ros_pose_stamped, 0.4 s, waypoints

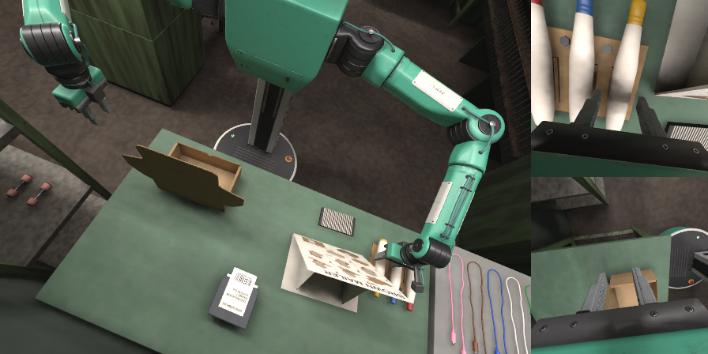R 534 -354 283, 0 -1 -100, -100 -6 0, 38. L 520 640 51, 1 -1 -100, 1 -100 1, 52. Base. Camera 812 155 864, -46 -3 -89, -36 92 15
right_pose: {position: {x: 0.5342, y: -0.3536, z: 0.2827}, orientation: {x: 0.727, y: -0.686, z: 0.006, w: 0.003}}
right_gripper: {position: 0.0378}
left_pose: {position: {x: 0.5197, y: 0.6398, z: 0.0507}, orientation: {x: 1.000, y: 0.004, z: 0.003, w: 0.003}}
left_gripper: {position: 0.0523}
base: {forward: 0.0000, left: 0.0000, turn_left: 0.000}

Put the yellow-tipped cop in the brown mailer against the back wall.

right_pose: {position: {x: 0.5340, y: -0.3536, z: 0.2828}, orientation: {x: 0.727, y: -0.686, z: 0.006, w: 0.002}}
left_pose: {position: {x: 0.5198, y: 0.6397, z: 0.0294}, orientation: {x: 1.000, y: 0.004, z: 0.004, w: 0.002}}
base: {forward: 0.0001, left: 0.0001, turn_left: 0.000}
